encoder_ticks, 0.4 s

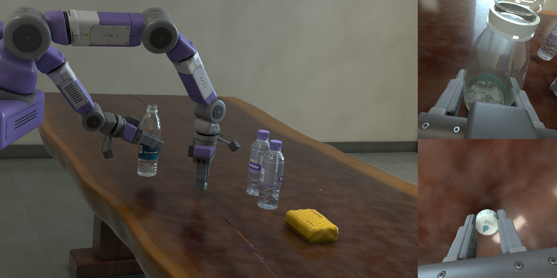R joints 66 60 11 69 -31 37 -125, 299 -616 34, 0 0 -100, -100 8 0, 32. L joints -62 111 -25 51 2 -31 16, 432 -445 106, 50 -78 -37, -84 -54 0, 61. Torso joints 319. Camera -1566 -759 641, 97 7 -24, 10 -99 10
2804,2734,2168,2830,1692,2473,623,32,1337,3305,1759,2628,2074,1700,2232,61,319

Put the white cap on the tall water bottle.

2768,2597,2199,2978,1655,2493,554,27,1338,3305,1760,2628,2073,1701,2232,59,319
